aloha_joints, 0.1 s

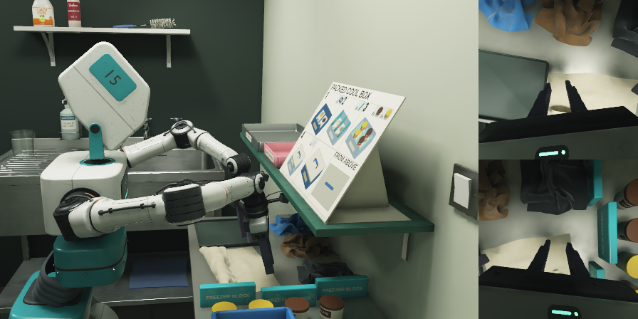R joints 109 32 -107 89 -85 75 -111, 563 -160 58, 23 0 -97, -22 -97 -5, 41. L joints 112 13 -112 80 -73 77 -99, 536 58 58, 14 4 -99, 33 -94 0, 37. Torso joints 252. Base. Camera 280 -1344 673, 15 96 -24, 99 -15 1
[1.961, 0.226, -1.963, 1.389, -1.277, 1.337, -1.731, 0.29, 1.895, 0.562, -1.871, 1.555, -1.488, 1.317, -1.945, 0.32, 0.252, 0.000, 0.000, 0.000]

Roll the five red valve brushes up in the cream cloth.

[1.954, 0.229, -1.962, 1.395, -1.294, 1.318, -1.827, 0.33, 1.884, 0.558, -1.867, 1.554, -1.509, 1.304, -2.089, 0.32, 0.252, 0.000, 0.000, 0.000]
